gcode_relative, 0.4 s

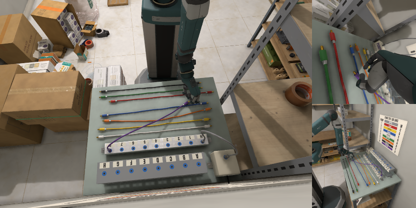R 474 129 35, 19 -20 -96, 81 59 4, 8, tips 18 30 106, 18 64 108, 6 43 75. Base. Camera 884 -10 827, -44 -3 -90, -1 100 -3

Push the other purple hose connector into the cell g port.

G91 G1 X0.4 Y-0.2 Z-11.9 A0.6 B-2.3 C0.0 S8.3
